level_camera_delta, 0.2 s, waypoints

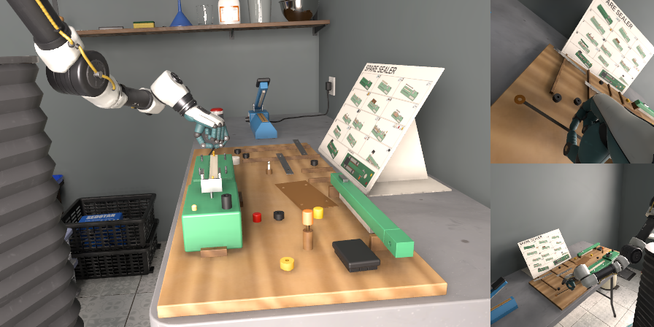R -101 272 1136, 6 100 -1, 99 -6 -11, 0, tips 18 37 106, 19 53 108, 7 45 63, -10 43 56, -22 41 51. Base. Camera 315, -1 27 96, 100 5 0

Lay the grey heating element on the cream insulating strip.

R500467494500499500500t501506497i501494497m500500500r500499500l501499500 B500500500
